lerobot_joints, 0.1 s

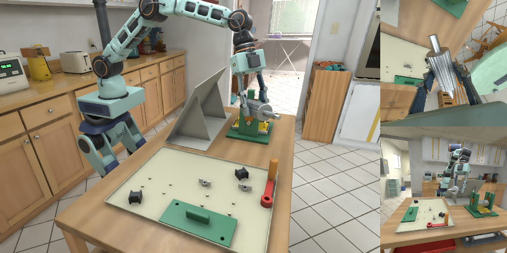R joints -4 45 -13 60 -3 57 47, 739 -99 214, 30 -23 -93, 76 64 8, 54. Torso joints 383. Base. Camera 824 -807 487, -38 81 -44, 91 41 -3
{"j1.pos": -3.6, "j2.pos": 45.3, "j3.pos": -13.4, "j4.pos": 60.0, "j5.pos": -2.9, "j6.pos": 56.9, "j7.pos": 47.5, "grip.pos": 39, "t1.pos": 383.4, "forward.pos": 0.0, "left.pos": 0.0, "turn_left.pos": 0.0}

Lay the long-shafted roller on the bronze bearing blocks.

{"j1.pos": -10.3, "j2.pos": 42.9, "j3.pos": -16.4, "j4.pos": 62.5, "j5.pos": -2.1, "j6.pos": 56.6, "j7.pos": 62.0, "grip.pos": 33, "t1.pos": 383.8, "forward.pos": -0.1, "left.pos": -0.2, "turn_left.pos": 0.0}
